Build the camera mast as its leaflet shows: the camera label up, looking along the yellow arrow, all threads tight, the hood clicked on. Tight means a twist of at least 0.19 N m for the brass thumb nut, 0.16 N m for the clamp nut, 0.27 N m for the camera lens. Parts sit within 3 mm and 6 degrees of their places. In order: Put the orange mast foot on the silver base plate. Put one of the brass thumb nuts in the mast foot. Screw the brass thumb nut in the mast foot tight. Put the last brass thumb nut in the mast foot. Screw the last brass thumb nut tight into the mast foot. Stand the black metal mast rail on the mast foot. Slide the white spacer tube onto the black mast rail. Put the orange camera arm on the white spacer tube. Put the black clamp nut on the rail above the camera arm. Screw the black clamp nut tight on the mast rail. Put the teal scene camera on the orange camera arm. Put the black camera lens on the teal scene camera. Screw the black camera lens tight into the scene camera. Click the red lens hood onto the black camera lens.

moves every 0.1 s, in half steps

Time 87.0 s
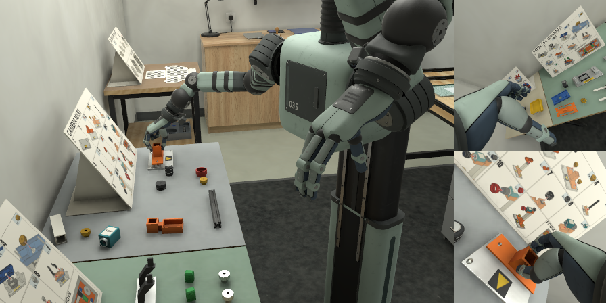C525 R431664619499600498401499488024t512521604i519558605m505558605r492536547e520603615 L531566376501600500587500549081t513510603i518411604m503411605r489410602e547502446

R502508500
R502508500
R502508500
R502508498
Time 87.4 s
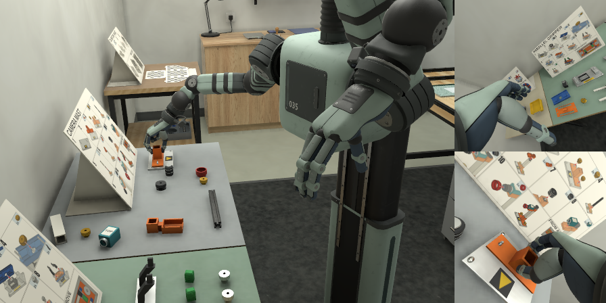C525 R431666619499600498401499488024t512521604i519558605m505558605r492536547e520603614 L531566376501600500587500549081t513510603i518411604m503411605r489410602e547502446

R502508498
R502498500
hold
R502498500
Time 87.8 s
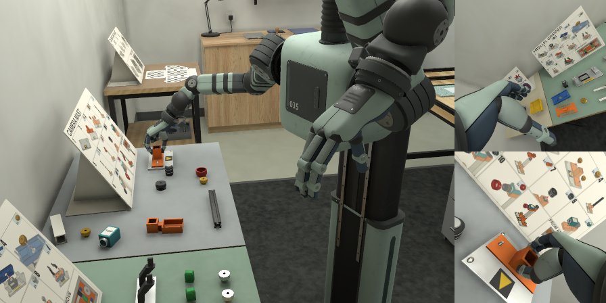C525 R431666619499600498401499488024t512521604i519558605m505558605r492536547e519603614 L531566376501600500587500549081t513510603i518411604m503411605r489410602e547502446

hold
hold
hold
Rt503527490m500486495
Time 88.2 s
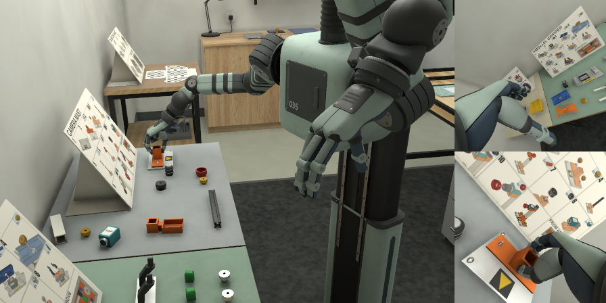C525 R431666619499600498401499488024t512521604i519558605m505558605r492536547e520603614 L531566376501600500587500549081t513510603i518411604m503411605r489410602e547502446

Rt501514496i500493498m500493498
R504498500t500500499i500501500m500499500
Rt500499500m500501500
hold
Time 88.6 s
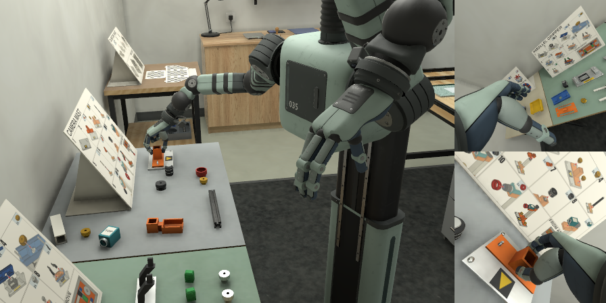C525 R431666619499600498401499488029t512518604i519559605m505560605r492536547e520603614 L531566376501600500587500549081t513510603i518411604m503411605r489410602e547502446

Rt500500501i500501500m500501500
Rt500499500i500502500m500501500
Rt500495500i500506500m500505500r500500501
Rt500491499i500508500m500509500r500499504
Rt501493500i500506500m500507500
Rt501496500r500499505
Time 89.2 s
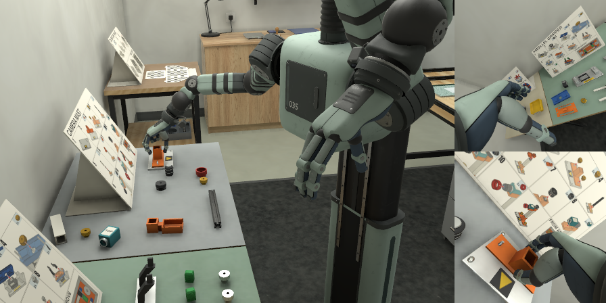C525 R431666619499600498401499488043t512512604i519567605m505567605r492535550e520603614 L531566376501600500587500549081t513510603i518411604m503411605r489410602e547502446

Rt501500500m501500500r500499505
hold
Rt500501500
Rr500500501
Rr500500501
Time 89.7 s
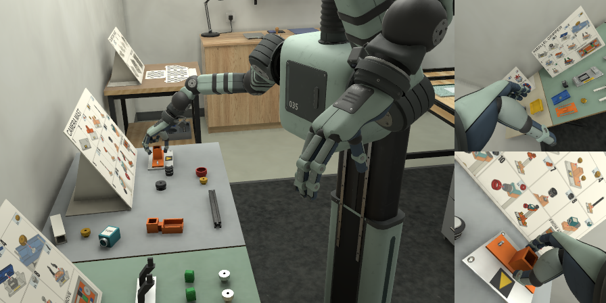C525 R431666619499600498401499488043t513512604i519567605m506567605r492534555e520603614 L531566376501600500587500549081t513510603i518411604m503411605r489410602e547502446

Ri501500500
hold
R502488500
R502470500
R504456500
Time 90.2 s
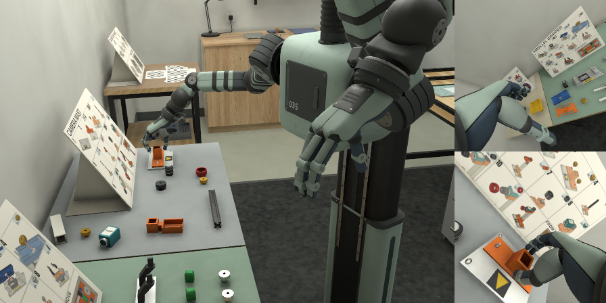C525 R431662619499600498401499488043t513512604i520567605m506567605r492534555e520602615 L531566376501600500587500549081t513510603i518411604m503411605r489410602e547502446

R504452498
R502462498
hold
hold
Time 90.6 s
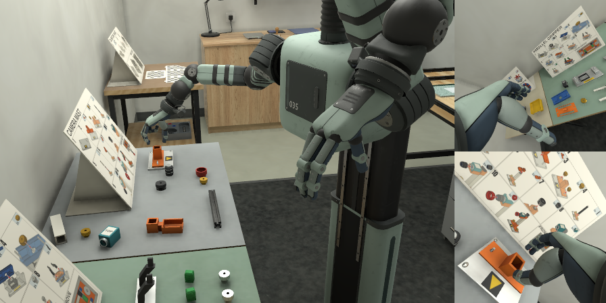C525 R431657619499600498401499488043t513512604i520567605m506567605r492534555e521599616 L531566376501600500587500549081t513510603i518411604m503411605r489410602e547502446

R504498500
hold
hold
Rt500497501i499504501m499495498
Rt500490501i497511501m498482489
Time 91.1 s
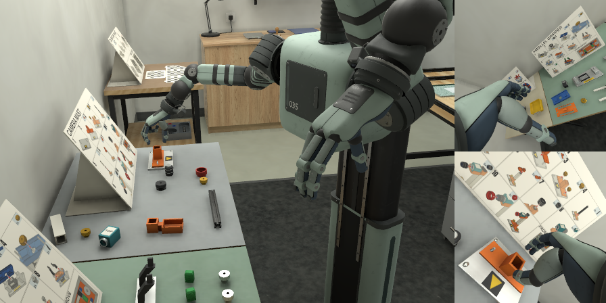C525 R431656619499600498401499488043t513511604i520568605m506566605r492534555e521599616 L531566376501600500587500549081t513510603i518411604m503411605r489410602e547502446

Rt500483500i495518499m499472473
Rt500481499i494517498m500477466
Ri495512498m501487472
Rm501495485
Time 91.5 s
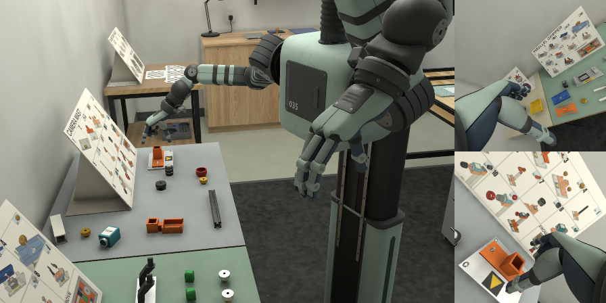C525 R431657619499600498401499488059t513492604i514588604m505538571r492534555e521599616 L531566376501600500587500549081t513510603i518411604m503411605r489410602e547502446

Rm500498494
Rm500499495
hold
hold
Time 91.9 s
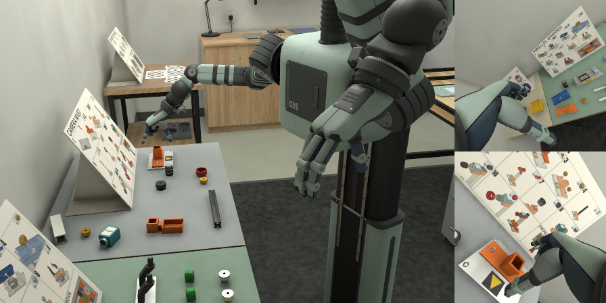C525 R431656619499600498401499488060t513490603i513587604m505536563r492534555e521599616 L531566376501600500587500549081t513510603i518411604m503411605r489410602e547502446

R502498500
hold
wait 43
R501468490t500507501i500497501e500498500
R501440476502500500500t500511501i500493501e498490504
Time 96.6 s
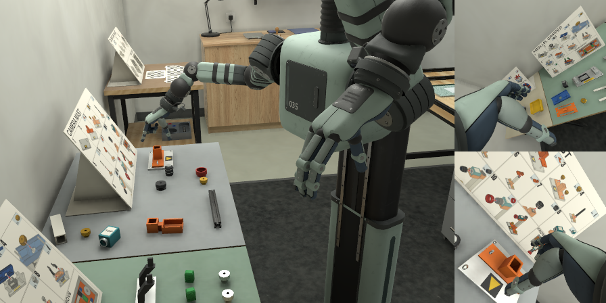C525 R430652618499600498401499488056t513493604i513586605m505536563r492534555e521599616 L531566376501600500587500549081t513510603i518411604m503411605r489410602e547502446

R497440440508502499500t500513501i500490501e493488505
R493454402512502497500t500512500i500489500e478490503
R490472380512498497500t500512500e464490500
R489490374507494495500t500512500i500494499e447484498
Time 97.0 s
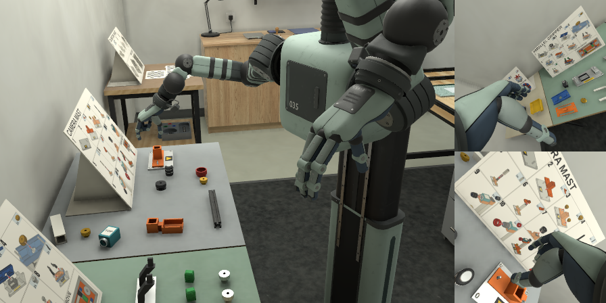C525 R429644596501600506401502488034t513508604i513573606m505536563r492534555e516597617 L531566376501600500587500549081t513510603i518411604m503411605r489410602e547502446

R491496374503490494500t500506500i500493500e435474498
R495494376499488494500t500504500i500496500e427460495
R499492375497484492500t500502500i500495500e418446491
R499490373495482493500t500498500i500498500
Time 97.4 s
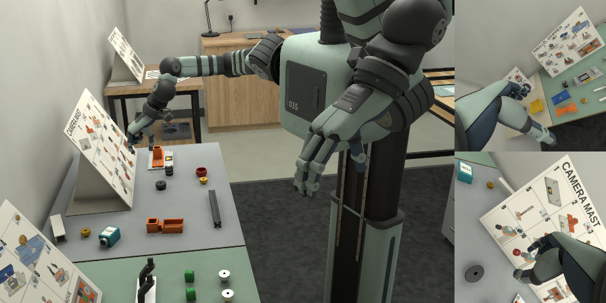C525 R427643569506600506403507477026t513513605i513567606m505536563r492534555e501588616 L531566376501600499587500549081t513510603i518411604m503411605r489410602e547502446

R498490377493482493500t500506499i500492499m500500499r500500499
R497492386493484493500t499500500i500499500r500500501
R491494388493482493500t500504500i500496500r500499500
R484498385493482495500t500499500i500501500r500500501e404390405
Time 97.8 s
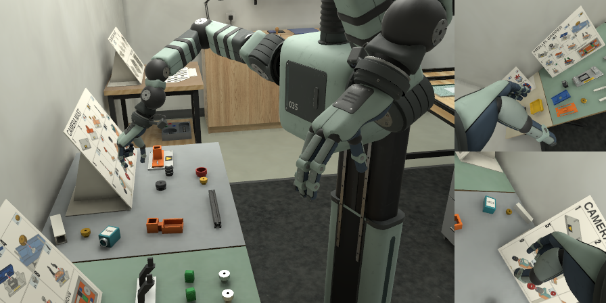C525 R425642544510599504407511465022t512515604i513564605m505536562r492533556e479561605 L531566376501600499587500549081t513510603i518411604m503411605r489410602e547502446

R474504382494482497500
R462512382492480501500t500499500m500500501
R443518390493480505500
R428526404495484509500
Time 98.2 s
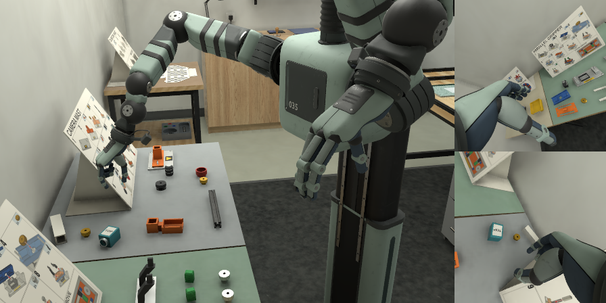C525 R415646520509600502413509452023t512515604i513564605m505536563r492534556e462551581 L531566376501600500587500549081t513510603i518411604m503411605r489410602e547502446

R422536417495486513500
R419546425496486515500
R433550443497490510500
R458548467497494508500
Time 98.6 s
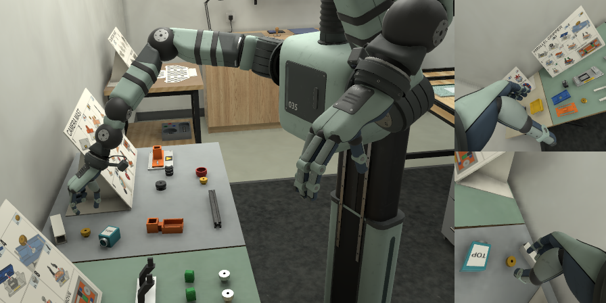C525 R399657505502600501417502445023t512515604i513564605m505536563r492534556e454559561 L531566376501600500587500549081t513510603i518411604m503411605r489410602e547502446

R480538486
R494524499
R498512502
R500508502
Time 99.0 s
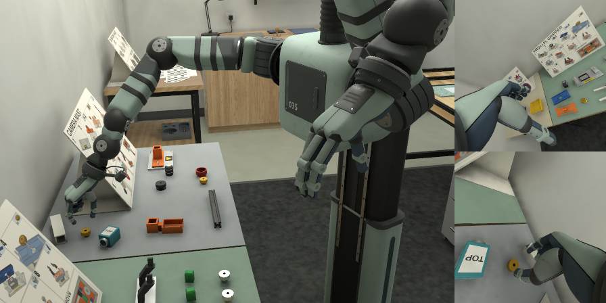C525 R398662504500600500417500444023t512515604i513564605m505536563r492534556e453565557 L531566376501600500587500549081t513510603i518411604m503411605r489410602e547502446

R502508500
R502506500
hold
R502500502
R502500502
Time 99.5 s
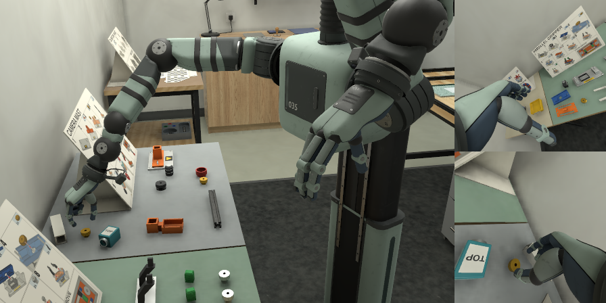C525 R398663504500600500417500444023t512515604i513564605m505536563r492534556e453566556 L531566376501600500587500549081t513510603i518411604m503411605r489410602e547502446

R502502502
hold
hold
hold
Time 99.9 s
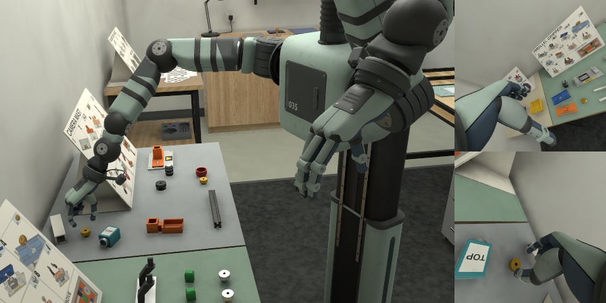C525 R397664504500600500417500444023t512515604i513564605m505536563r492534556e453566556 L531566376501600500587500549081t513510603i518411604m503411605r489410602e547502446

R500508502
R500520504
R500528504
R500532502e499534488
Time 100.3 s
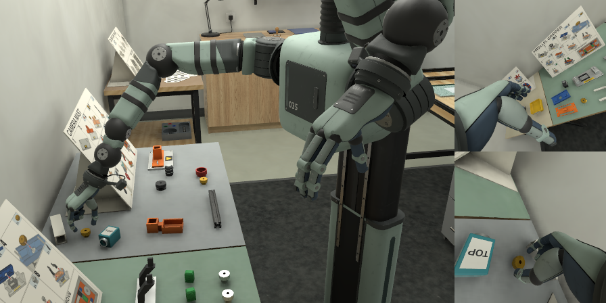C525 R397669505500600500417500444023t512515604i513564605m505536563r492534556e453569555 L531566376501600500587500549081t513510603i518411604m503411605r489410602e547502446

R502528500e501530494
R502522500500500500500
R502510500
hold
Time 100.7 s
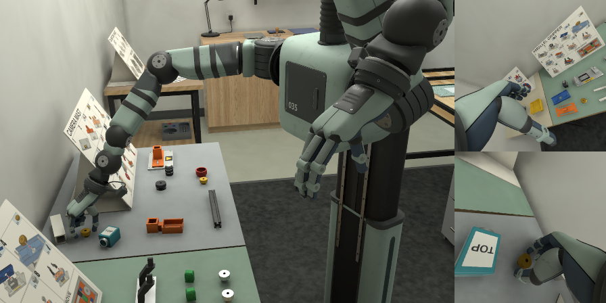C525 R397673505500600500417500444023t512515604i513564605m505536563r492534556e453574554 L531566376501600500587500549081t513510603i518411604m503411605r489410602e547502446

hold
Rt500504500i499497500
Rt500505500i499496500
Ri500496500
Rt500504500i500495500
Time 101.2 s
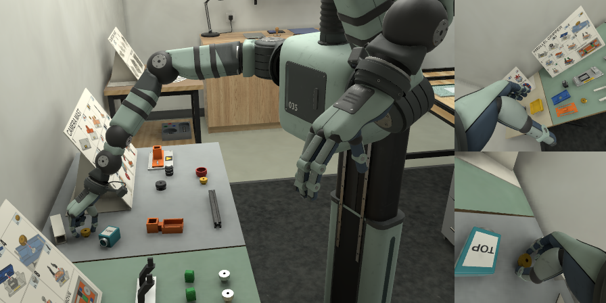C525 R397673505500600500417500444017t513519604i513561605m505536563r492534556e453574554 L531566376501600500587500549081t513510603i518411604m503411605r489410602e547502446

Rt500504500i500495500
hold
Rt500504500i500495500
Rt500504500i500495500
Rt500499500i500499500
Rt501505499i501495499m500500499r500500499
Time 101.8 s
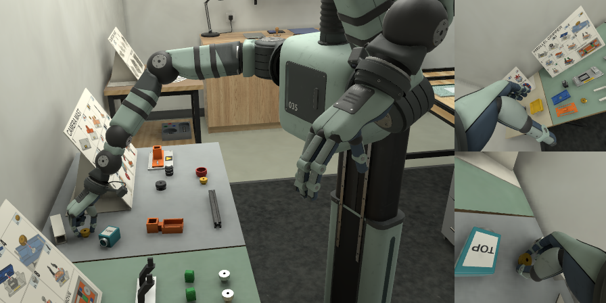C525 R397673505500600500417500444012t513522605i512556606m505536563r492534556e453574554 L531566376501600500587500549081t513510603i518411604m503411605r489410602e547502446

Rt501510497i502491497m500500498r500500497
Rt501514496i502488496m500500497
hold
Ri501488497m500500497r500500498
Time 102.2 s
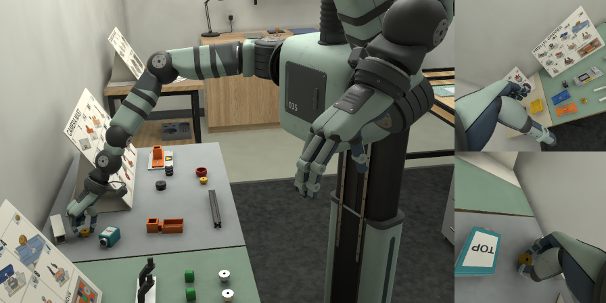C525 R397673505500600500417500444010t513523604i513555605m505536560r492534553e453574554 L531566376501600500587500549081t513510603i518411604m503411605r489410602e547502446

Rm500500497r500500498
Rr500500498
Ri502487496m500500497r500500498
R506482503
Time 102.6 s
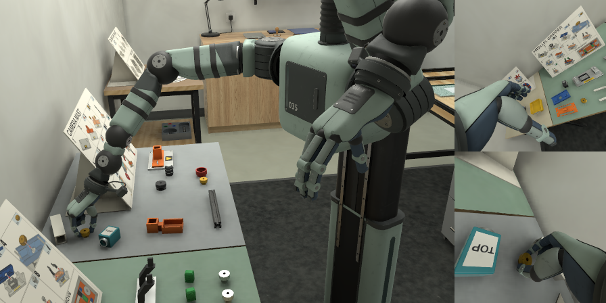C525 R397673505500600500417500444010t513524604i513555605m505536557r492534551e453574554 L531566376501600500587500549081t513510603i518411604m503411605r489410602e547502446

R513456509m500500497r500500498
R531436523498500500500
R557430542496500502500m500501498r500501498
R577440559496500502500
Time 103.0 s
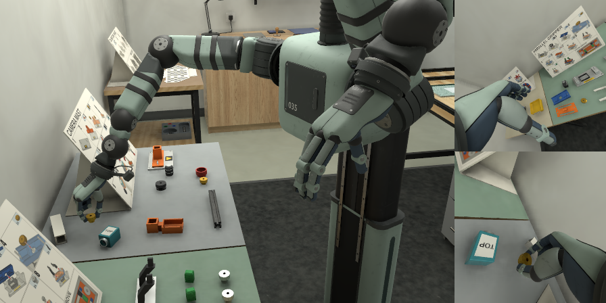C525 R404661510499600499417498444010t513523604i513555605m505536554r492534549e455563565 L531566376501600500587499549081t513510603i518411604m503411605r489410602e547502446

R591458568496500502500
R591472576496498500500e550494613
R584478581496496500500m500501499r500501499
R570482582498494498500
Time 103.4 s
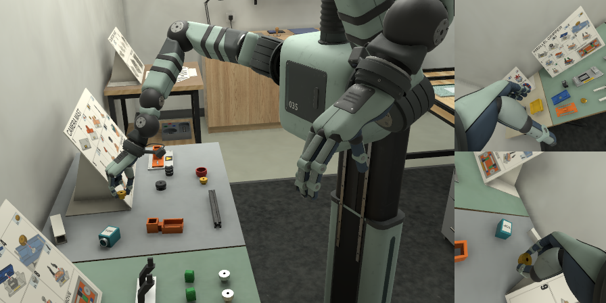C525 R422654526498600496418496443010t513523604i513555605m505537553r492535548e466560591 L531566376501600500587500549081t513510603i518411604m503411605r489410602e547502446

R553486576500492498500
R543486573502492496500
R539486574502492496500e608594580
R534486581503490494500e609602558
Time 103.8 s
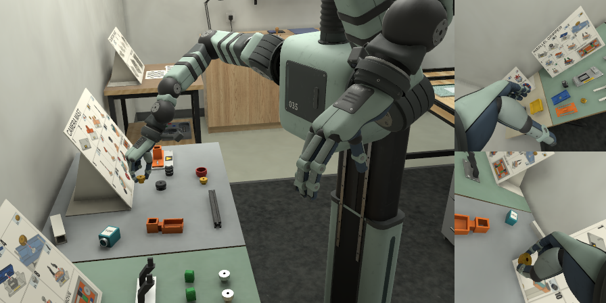C525 R432651542500600495421497438011t513523604i513555605m505538553r492536547e488574612 L531566376501600500587500549081t513510603i518411604m503411605r489410602e547502446

R530488599505488493500e599576537
R527486606505486493500
R522488616507484493500
R514490619505486493500
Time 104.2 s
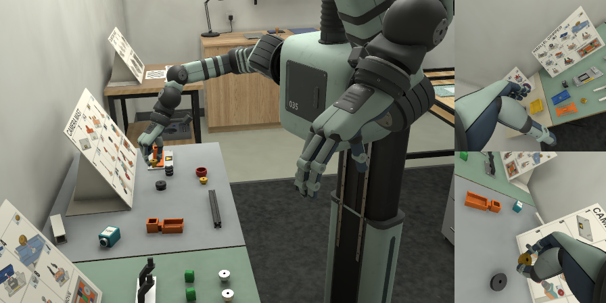C525 R438649565505600499428503430011t513523604i513555605m505538553r492536547e507586619 L531566376501600500587500549081t513510603i518411604m503411605r489410602e547502446

R506494618504486496500
R494500618502488500500
R483508615500490504500
R475518612499490508500
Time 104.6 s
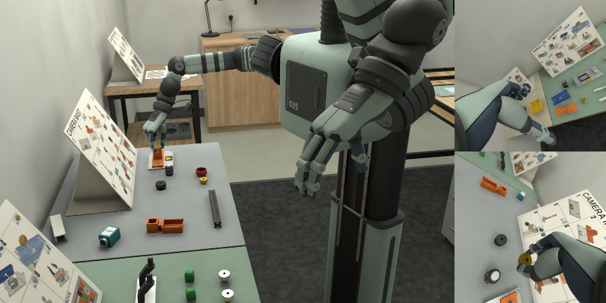C525 R437649590505600500435504424011t513523604i513555605m505538553r492536547e511584620 L531566376501600500587500549081t513510603i518411604m503411605r489410602e547502446

R473528598499492510500
R480538567
R490538537500498504500
R498526514
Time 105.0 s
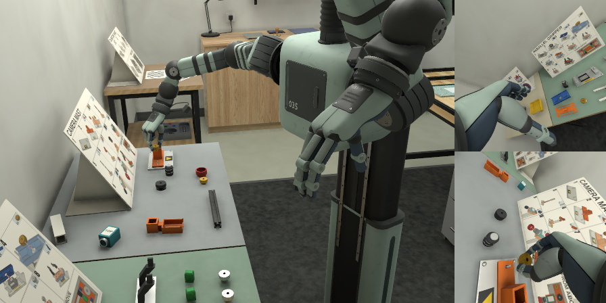C525 R432657606501600499438500421011t513523604i513555605m505538553r492536547e504581619 L531566376501600500587500549081t513510603i518411604m503411605r489410602e547502446

R502516502
R504510498e500510496
R502508500
R502506500
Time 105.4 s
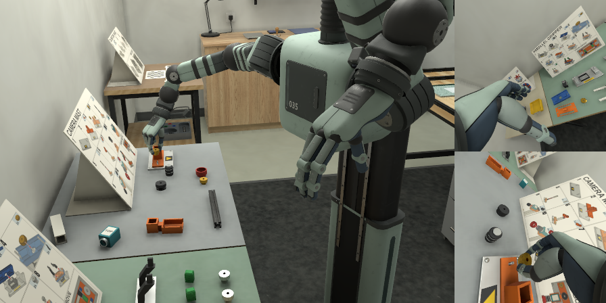C525 R432661607500600500438500421011t513523604i513555605m505538553r492536547e504583618 L531566376501600500587500549081t513510603i518411604m503411605r489410602e547502446

R502504500
hold
R504500498
hold
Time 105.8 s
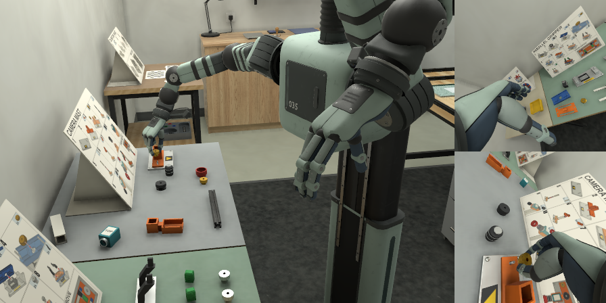C525 R432662607500600500438500421011t513523604i513555605m505538553r492536547e503583618 L531566376501600500587500549081t513510603i518411604m503411605r489410602e547502446

Rt502512497
R502498500
hold
hold
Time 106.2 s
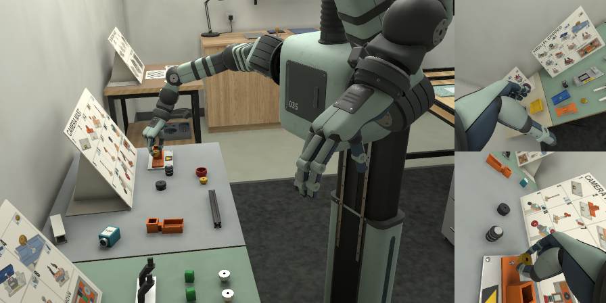C525 R432662607500600500438500421011t514523604i513555605m505538553r492536547e503583618 L531566376501600500587500549081t513510603i518411604m503411605r489410602e547502446

hold
R504502500
R506506497
R506506497502500500500
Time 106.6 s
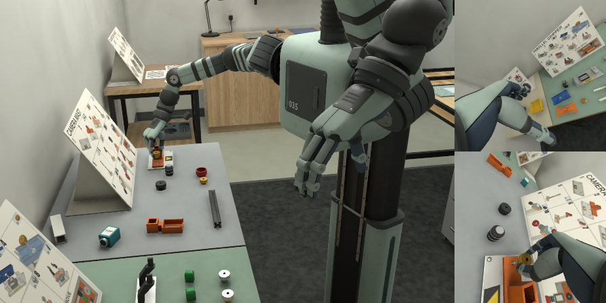C525 R432663606500600500438500421011t514523604i513555605m505538553r492536547e503583618 L531566376501600500587500549081t513510603i518411604m503411605r489410602e547502446

hold
R504502500
R504502500
R502502500
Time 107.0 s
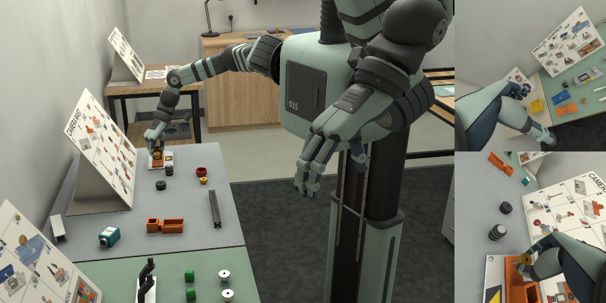C525 R432664606500600501438501421011t514523604i513555605m505538553r492536547e503583618 L531566376501600500587500549081t513510603i518411604m503411605r489410602e547502446

R502502500
R502502498
R502502498
R502504500
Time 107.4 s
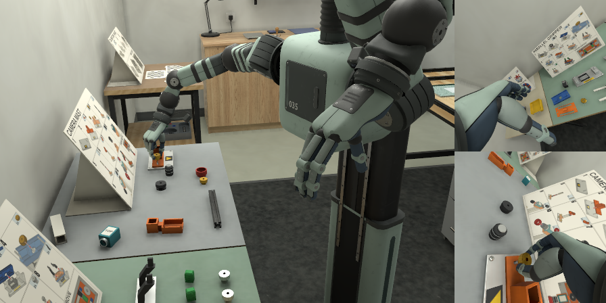C525 R432665606500600501438501421011t514523604i513555605m505538553r492536547e503583618 L531566376501600500587500549081t513510603i518411604m503411605r489410602e547502446

R504506500
R504508500
R504508500
R502508500
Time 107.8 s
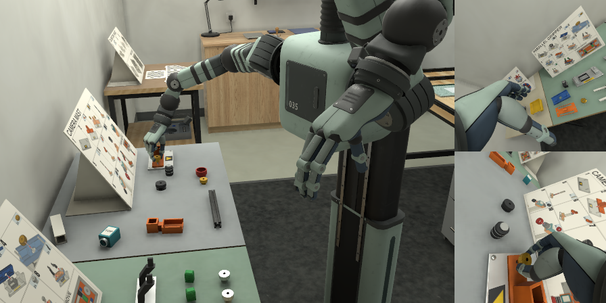C525 R432667606500600500438501421011t514523604i513555605m505538553r492536547e502584617 L531566376501600500587500549081t513510603i518411604m503411605r489410602e547502446

R502510500
R502510500
R502510500
R504508500
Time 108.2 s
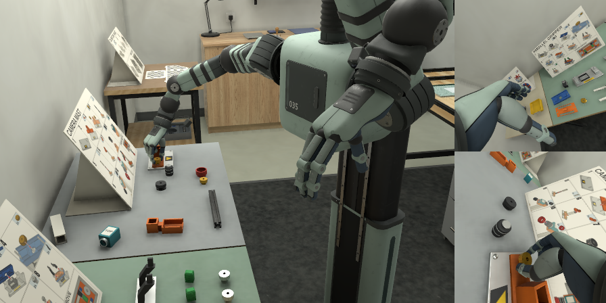C525 R432669606500600500438501421011t514523604i513555605m505538553r492536547e501584617 L531566376501600500587500549081t513510603i518411604m503411605r489410602e547502446

R504496500
hold
Rt499512497
hold
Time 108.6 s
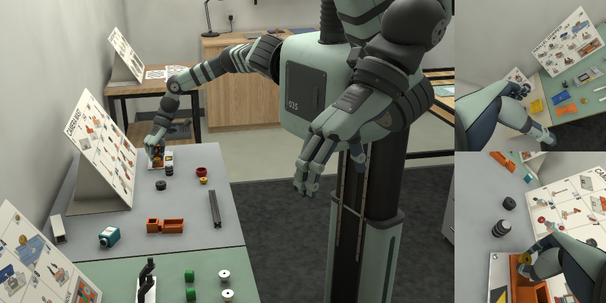C525 R432669606500600500438501421011t514523604i513555605m505538553r492536547e501584617 L531566376501600500587499549081t513510603i518411604m503411605r489410602e547502446

hold
hold
Rt501508498i501492498m500500501r500500501
R502498502t500496500i500503500m500500502
Rt499495500i501505500r500499502
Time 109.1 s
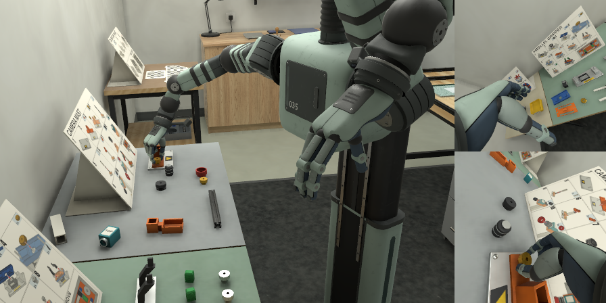C525 R432669606500600501438501421013t514522604i513557605m505538554r492536548e501584617 L531566376501600500587500549081t513510603i518411604m503411605r489410602e547502446

Rt494496500i506503500m500500502r500499502
Rt489501500i511499500m500500502r500499502
Rt486505500i513495500r500500502
Rt490507500i510493500m500500502
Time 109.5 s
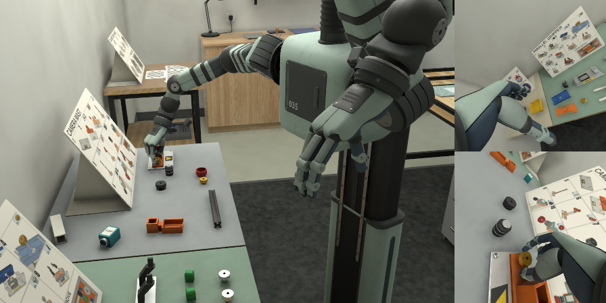C525 R432669607500600501438501421013t502522605i525556605m505538556r492535551e501584617 L531566376501600500587500549081t513510603i518411604m503411605r489410602e547502446

Rt497509500i502491499
Rt506512499i495488497r500500501
Rt511514498i492486496
Rt512509499i493489497m500500501
